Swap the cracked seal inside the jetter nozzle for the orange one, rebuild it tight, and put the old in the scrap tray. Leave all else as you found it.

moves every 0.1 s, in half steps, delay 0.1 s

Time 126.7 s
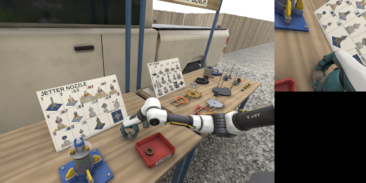C528 R500639381500600500401500516027t515525624i524567626m506567625r490540561l479539556e602599361

R497394492501498502500t502525492i498487496m500488495r500500497l500501498
R492386489500496500500l500501498
R486384481500494500500i498488497r500501498l500501498
R477386472500490500500
R470392462500488500500
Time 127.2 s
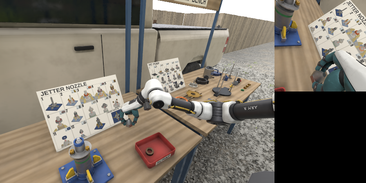C528 R498613379500600501401499514026t515525624i524566625m506567625r491540558l479540552e599590370

R460398452499484498500r499501499l500501499
R450410442499480498500
R441424432500478500500
R433440425500474500500r500502499
R428454419500472500500
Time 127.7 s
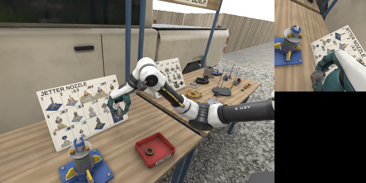C528 R487590366500600500400500499026t515525624i525566626m506567625r490541557l478542551e573589359

R426468413501470502500
R428480411501470502500
R428492414500472500500
R426500413500472500500
R437512424501474502500
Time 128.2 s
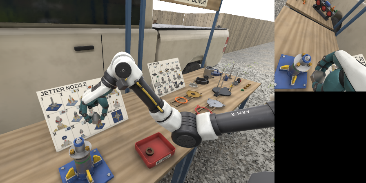C528 R467583344500600500404500473026t515525624i525566626m506567625r490543556l478542551e549583334

R457520447500482503500
R477520472500492503500
R493510488
hold
hold
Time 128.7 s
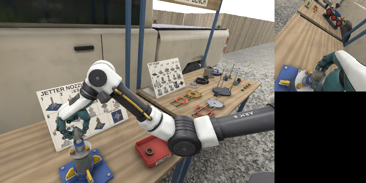C528 R457588332500600500409500459026t515525624i525567626m506567625r490543556l478542551e543579324

R502494499
R502498499
R502502499
R502506499499498498500
R502506499
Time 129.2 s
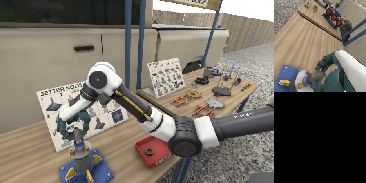C528 R457589332499600500409499460026t515525624i525567626m506567625r490543556l478542551e544580324

R502506499497500500500
R503506498
R503504498500506500500
R500502497500524500500
R500498497500546500500
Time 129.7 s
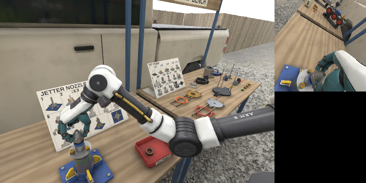C528 R457591332500600498407500462026t515525624i525567626m506567625r490543556l478542551e544581324

R502496499501570502500
R502496499503586500500
R502496499502596499500t503525492
R500496500500598500500
R500496500500598500500
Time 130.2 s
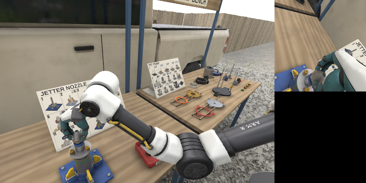C528 R456592332499600498405500531026t515525624i525566626m506567625r490543556l478542551e546585312

R500496500502596499500
R500496500502596499500
R502496499502596499500
R502496499502594499500
R503496500502584499500
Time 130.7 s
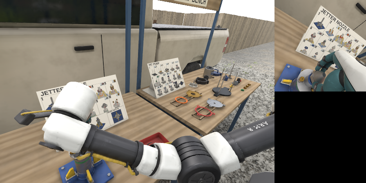C528 R456592332498600499462500593026t515525624i525566625m506566625r490543556l478542551e541577300

R503494500502552499500
hold
R503494498500494500500
hold
hold
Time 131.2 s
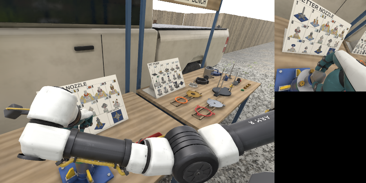C528 R456592332498600501490499599026t516525624i525566625m506566625r490543556l478542551e536568299

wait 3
R503498500t502517496i498492498m500492497
R504500502499500498500t500504499i499498499m500498499
R504502505t500499500i500502500m500502500
R501504509t500497500i500504500m500504500
R502504513t500495500i500508500m500507500r500500501l500500501
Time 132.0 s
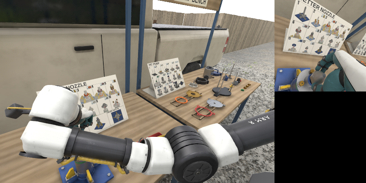C528 R456592333499600500489500599030t516522624i524567625m506567625r490543556l478542551e536568300

R503504518t500484499i500519500m500518500r500498504l500499504
R501504522t499476498i500523500m500523500r500499503l500499503
R498504524499498498500t499477498r500498506l501498505
R482500523500490500500t499486499r500500504l500500503
R468498521500480500500t499501501m500503500r500500504l500500503
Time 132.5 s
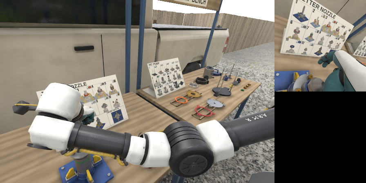C528 R455593339500600499488501599083t515494623i524592626m506592625r490541561l478540556e536567303

R468496524500476500500t500507501i499501500r500500502l500500502
R477496526501476502500t500509501r500500502
R494496532501476502500t499511501
R509496533501474502500t496510501r500500502l501500501
R524498522500474500500t493509501r500499501
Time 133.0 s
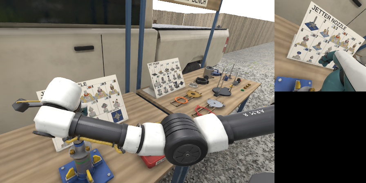C528 R449593345500600499467500594080t523498624i523594626m506593625r490541565l478540558e534564308

R535500504502474499500t489505500r500499501
R534500482502474499500t489499500l500499501
R523498464500474500500t492495499
R504498455500474500500t496492499
R489500454500474500500t500490499
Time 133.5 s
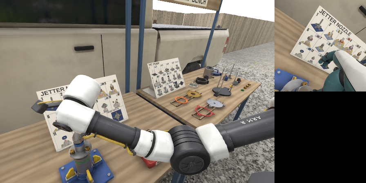C528 R455593344500600500447500585069t509509624i523594626m506593625r490540566l479539560e540576309

R477500458500474500500t504489500
R468498466500476500500t509491500
R460498479498476501500t513497501
R457496492498476501500t515503502
R462496513501476502500t513508502
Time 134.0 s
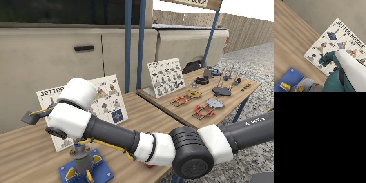C528 R448594336500600499429501570087t512491623i523594626m506593625r490540566l479539560e539574306

R476498528501476502500t506509501
R498498531500476500500t501509501
R516494525498476501500t496508501
R531496512501474502500t494504501
R538498497501474502500t492498500
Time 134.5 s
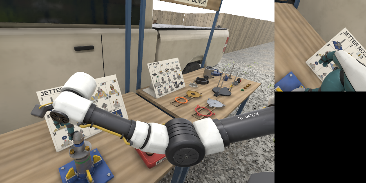C528 R444593342500600499416500554071t527507625i523594626m506593625r490540566l479539560e538572312

R537504476500474500500t489492500
R529506459499474498500t489486499
R514504448500474497500t494481498
R499500444500474500500t501482498
R484500450500474500500t507488499
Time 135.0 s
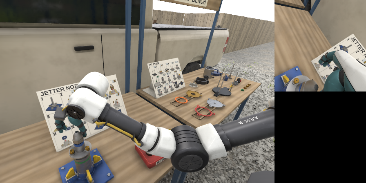C528 R450594337500600500406500534078t505501623i523594626m506593625r490540566l479539560e542579312

R473500460500474500500t510495500
R464498477498476501500t511501501
R461498494498476501500t508506501
R471496511500476500500t503509501
R486496525501476502500t498510501
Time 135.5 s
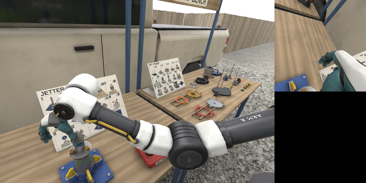C528 R442594330501600499401501511087t522492623i523594626m506593625r490540566l479539560e539574311

R506496528501474502500t494508501
R522498526501474502500t492505501
R538500515500474500500t490498500
R547504500500472500500t487491500
R546508479499472498500t488483499
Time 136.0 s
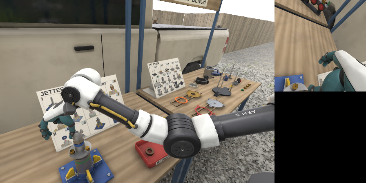C528 R443593335500600500400500490062t518516625i523594626m506593625r490540566l479539560e538572318

R536506461499474498500t495479499
R520502449500474500500t502483498
R506500446500474500500t506490499
R491500450500474500500t509497500
R479498461498476501500t510502501
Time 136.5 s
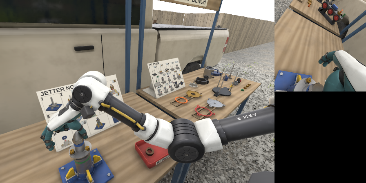C528 R449594327501600500406501467089t507490622i523594626m506593625r490540566l479539560e541577318

R469496478498476501500t508508502
R468496496500474500500t502511502
R476496515500474500500t496511501
R491498529500474500500t492509501
R512498533501474502500t490503500
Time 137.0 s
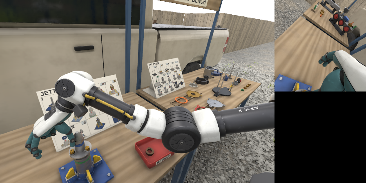C528 R442594323501600500415501447076t526503624i523594626m506593625r490540566l479539560e535566318

R531500529501474502500t488497500
R545502514500474500500t490491499
R550502498499474498500t495486499
R547500476500474500500t501486499
R541498465500476500500t506489500
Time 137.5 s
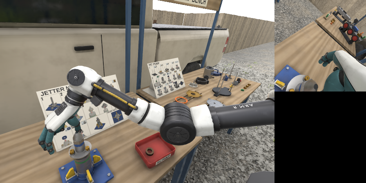C528 R449595328500600500429500430076t506503623i523594626m506593625r490540566l479539560e537567324

R540498463499486498500t509495500
R542498477499494498500t510499501
R526494518t508503501
R505488561t502505501
R497488554t500505501
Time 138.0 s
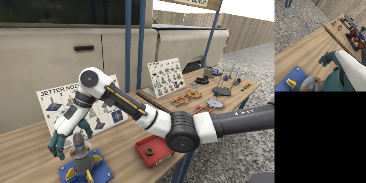C528 R457594327500600500436500423083t516495624i523594626m506593625r490540566l479539560e541575325

R500494520
R503496498
hold
hold
hold
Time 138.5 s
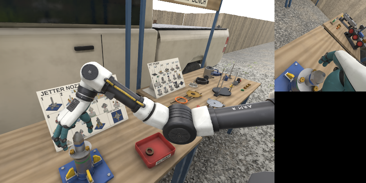C528 R457593332500600500436500423079t516500625i523594626m506593625r490540566l479539560e540572329

hold
hold
R502498499
hold
R503496498
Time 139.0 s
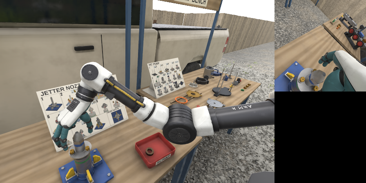C528 R457594332501600500436500423079t516500625i523594626m506593625r490540566l479539560e540572329

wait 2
Rt499511500i500489500m500488500
hold
R503496498500490500500t500511500i500489500m500488500
R503496498498478501500t500510500i500489500m500488500
R502496499500472503500t500510500i500488500m500488500
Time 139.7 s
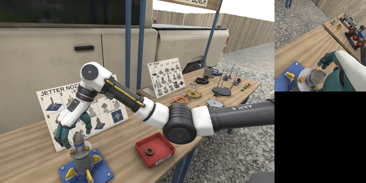C528 R457594332501600500438500422057t515510625i523583626m506582625r490540566l479539560e540571329

R502496499501472502500t500509500i500488500m500488500
R503496498500482500500t500510500i500487500m500488500
Rt500510500i500487500m500500499
Rt500511499i500499499m500502499
Rt501507498i499494498m500494498
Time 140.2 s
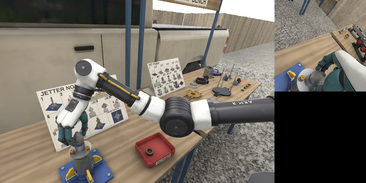C528 R456593332500600499453499412030t515523625i524567627m506568626r490540566l479539560e537565330

Rt503523492i498485494m499484495r500500498l500501498
Rt505536484i497475491m499477491r500500497l501500497
Rt506541481i497474490m499476490
R504496499500502500500r500500497l501501497
R504496499500512500500t506541481r500500497l501500497
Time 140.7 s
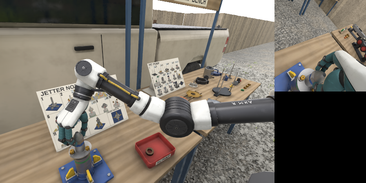C528 R457594332500600499453499412027t515525624i525566625m507567625r490540563l479539557e537565330

R504496499502524499500
R504496499502538499500r500500497l500500498
R504496499500548500500
R504496499500552500500t508541481i494476491m497476489r500501497l500500498
R504496499502552499500
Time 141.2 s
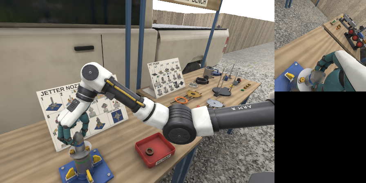C528 R457594332500600499433499426026t513526624i526566625m508568626r490540559l479540554e541573329

R504496499502550499500t509541481l500501498
R504496499500550500500r499501498
R504496499500552500500
R504496499502552499500
R504496499502550499500r500502499l500501499
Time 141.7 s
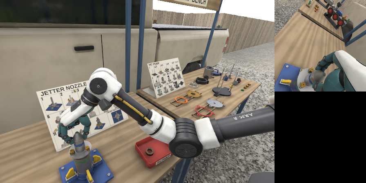C528 R456594332500600499407499463026t515526624i524567626m509568625r490541556l479541551e545582324

R505496496502550499500
R505496496500550500500
R505496496500550500500
R505496496502550499500
R505498496502552499500
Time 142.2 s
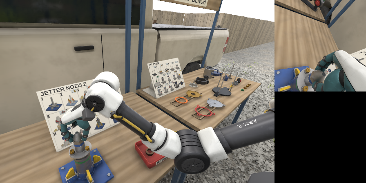C528 R457594332499600499400499507026t515526624i524567626m509567625r490543556l478542551e547586315

R506496498500552500500
R504496499500550500500t512541481m496474488
R506496501502538499500
R506496501502528499500t517541480i496478491m493473486
R506496501502522499500
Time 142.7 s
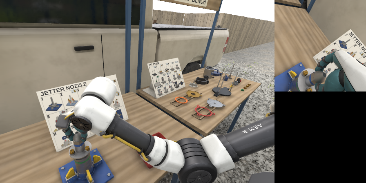C528 R456594332499600500411499545025t508526623i525564625m513569625r490543556l478542550e546585307

R503496498500496500500t520541480m492471486
R503496498500488500500t522541480
hold
Rt520542479m498477488
Ri496476490m500482490
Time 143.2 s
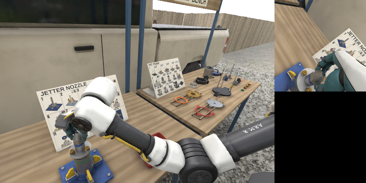C528 R457594333499600500411499545023t511526624i524565625m505563625r490543556l478542550e546585307

Rt513529490i497484495m502489495
R501494494t503507499i499496499m504498500
Rt500498500i500501500m502503501
R500492493t500496500i499503500m501505501
R500484493t501493500i499505500m501508501r500499501l500500501
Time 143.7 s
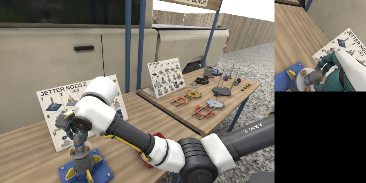C528 R457594333499600500411499546025t511525624i525567626m503563624r490543556l478542550e546585307

R501464494t503482500i500518499m501521500r500498504l500499503
R505440496t504475499i500524499m502532498l501497504
R509414496t503483500i500519499m502522499r500499507l500499504
R520400490m502509500r500499505l500499502
R539400482t500500501i500502500m501498501r500500504l500500502
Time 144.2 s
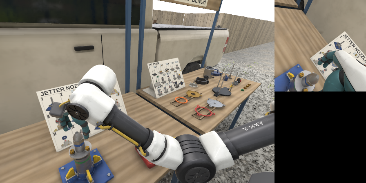C528 R457583332499600500411499546076t514501624i524590625m505594624r490541560l478539554e542580306

R551414475t500501500r500500502
R548436475r500500502l501500502
R536456481
R520478490l500500502
Rr500500501l500500502
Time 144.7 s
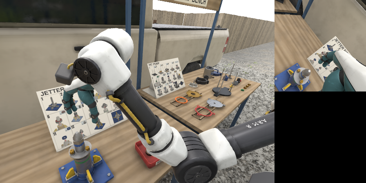C528 R467564327499600500411499546076t515502624i524592625m506592625r490540565l479539557e539574302

hold
hold
hold
hold
R502494493
hold
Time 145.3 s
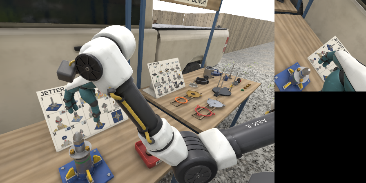C528 R468563327499600500411499546075t515502624i524592625m506592625r490540566l478539559e539574302

hold
hold
hold
hold
hold
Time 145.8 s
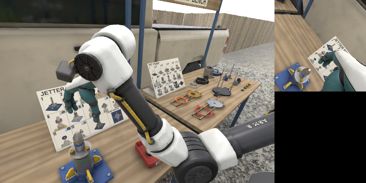C528 R468563327499600500411499546075t515502624i524592625m506592625r490540566l478539559e539574301

hold
hold
hold
hold
hold
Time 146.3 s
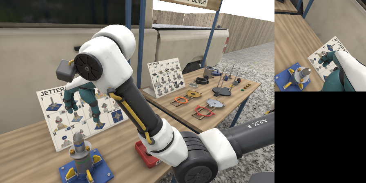C528 R468563327499600500411499546075t515502624i524592625m506592625r490540566l478539559e539574301

done
